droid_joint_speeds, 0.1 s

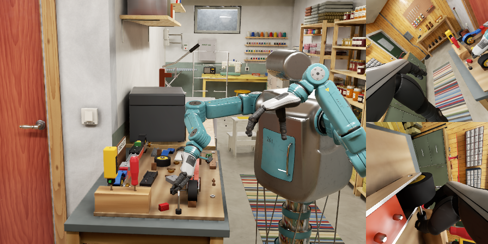R joints 92 18 -98 88 42 -48 14, 612 -4 951, 51 -23 -83, 42 91 1, 19, tips 15 23 124, 16 71 126, 6 43 72. L joints 75 58 -16 119 75 -104 28, 458 312 1217, 17 -5 -98, -95 25 -17, 96, tips 15 12 123, 21 -106 124, 4 -106 125. Torso joints 304. Base. Camera 1207 1203 1495, -45 -87 -21, -89 46 1

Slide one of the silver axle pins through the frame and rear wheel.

[-0.04, 0.14, 0.10, -0.11, 0.47, 0.37, -0.24, 0.80, 0.000, 0.000, 0.000, 0.000, 0.000, 0.000, 0.000, 0.000, 0.000, 0.00, 0.00, 0.00, 0.00, 0.00, 0.00, 0.00, 0.00, 0.000, 0.000, 0.000, 0.000, 0.000, 0.000, 0.000, 0.000, 0.000, 0.000, 0.000, 0.000, 0.00]
